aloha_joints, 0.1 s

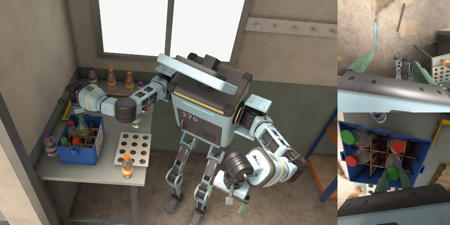R joints 115 -3 91 96 86 89 124, 399 -569 200, 0 0 -100, -59 -81 0, 30. L joints 123 44 -74 82 96 -115 41, 529 307 377, 0 0 -100, 0 -100 0, 110. Torso joints 453. Base. Camera 1113 356 1255, -66 -35 -66, -52 85 7
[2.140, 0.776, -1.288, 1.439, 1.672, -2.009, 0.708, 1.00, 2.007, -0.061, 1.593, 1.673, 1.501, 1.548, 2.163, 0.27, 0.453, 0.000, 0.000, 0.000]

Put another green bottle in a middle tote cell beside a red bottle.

[2.140, 0.778, -1.288, 1.440, 1.672, -2.009, 0.708, 1.00, 1.967, -0.060, 1.627, 1.674, 1.541, 1.516, 2.163, 0.20, 0.454, 0.000, 0.000, 0.000]
